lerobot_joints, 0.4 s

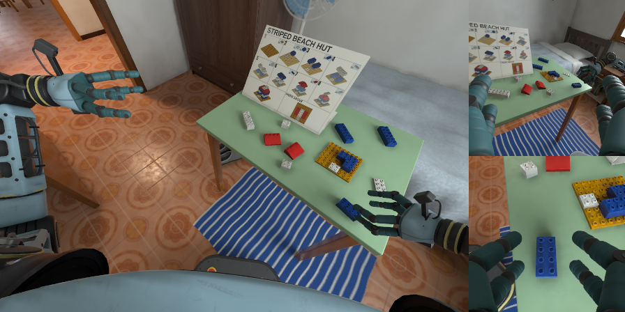R joints -48 27 47 135 89 -71 37, 329 -332 794, 57 51 -65, 67 -74 0, 52, tips 19 -34 131, 19 34 131, -19 34 131, -19 -34 131. L joints 11 42 27 107 -58 90 -126, 431 280 1030, 29 -95 -13, -93 -31 21, 112, tips 19 66 131, 19 -66 131, -19 -66 131, -19 66 131. Torso joints 570. Base. Camera 123 9 1260, 58 7 -81, 12 -99 0
{"right_j1.pos": -47.7, "right_j2.pos": 26.9, "right_j3.pos": 47.1, "right_j4.pos": 134.8, "right_j5.pos": 88.9, "right_j6.pos": -70.8, "right_j7.pos": 37.3, "right_grip.pos": 47, "right_thumb_x.pos": 18.6, "right_thumb_y.pos": -33.8, "right_thumb_z.pos": 131.3, "right_index_x.pos": 18.6, "right_index_y.pos": 34.4, "right_index_z.pos": 131.3, "right_middle_x.pos": -18.6, "right_middle_y.pos": 34.1, "right_middle_z.pos": 131.1, "right_ring_x.pos": -18.6, "right_ring_y.pos": -34.3, "right_ring_z.pos": 131.4, "left_j1.pos": 11.0, "left_j2.pos": 42.4, "left_j3.pos": 27.1, "left_j4.pos": 106.9, "left_j5.pos": -58.2, "left_j6.pos": 89.6, "left_j7.pos": -126.0, "left_grip.pos": 100, "left_thumb_x.pos": 18.6, "left_thumb_y.pos": 66.1, "left_thumb_z.pos": 131.0, "left_index_x.pos": 18.6, "left_index_y.pos": -66.1, "left_index_z.pos": 131.0, "left_middle_x.pos": -18.6, "left_middle_y.pos": -66.1, "left_middle_z.pos": 131.0, "left_ring_x.pos": -18.6, "left_ring_y.pos": 66.2, "left_ring_z.pos": 131.0, "t1.pos": 570.2, "forward.pos": 0.0, "left.pos": 0.0, "turn_left.pos": 0.0}

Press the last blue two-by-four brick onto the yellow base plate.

{"right_j1.pos": -47.2, "right_j2.pos": 26.8, "right_j3.pos": 44.5, "right_j4.pos": 133.6, "right_j5.pos": 87.4, "right_j6.pos": -69.5, "right_j7.pos": 36.1, "right_grip.pos": 47, "right_thumb_x.pos": 18.6, "right_thumb_y.pos": -33.7, "right_thumb_z.pos": 131.2, "right_index_x.pos": 18.6, "right_index_y.pos": 34.4, "right_index_z.pos": 131.2, "right_middle_x.pos": -18.6, "right_middle_y.pos": 34.1, "right_middle_z.pos": 131.0, "right_ring_x.pos": -18.6, "right_ring_y.pos": -34.3, "right_ring_z.pos": 131.3, "left_j1.pos": 11.1, "left_j2.pos": 42.4, "left_j3.pos": 27.0, "left_j4.pos": 106.9, "left_j5.pos": -58.2, "left_j6.pos": 89.6, "left_j7.pos": -126.0, "left_grip.pos": 100, "left_thumb_x.pos": 18.6, "left_thumb_y.pos": 66.1, "left_thumb_z.pos": 131.0, "left_index_x.pos": 18.6, "left_index_y.pos": -66.2, "left_index_z.pos": 131.0, "left_middle_x.pos": -18.6, "left_middle_y.pos": -66.2, "left_middle_z.pos": 131.0, "left_ring_x.pos": -18.6, "left_ring_y.pos": 66.2, "left_ring_z.pos": 131.0, "t1.pos": 570.2, "forward.pos": -0.1, "left.pos": 0.0, "turn_left.pos": 0.0}
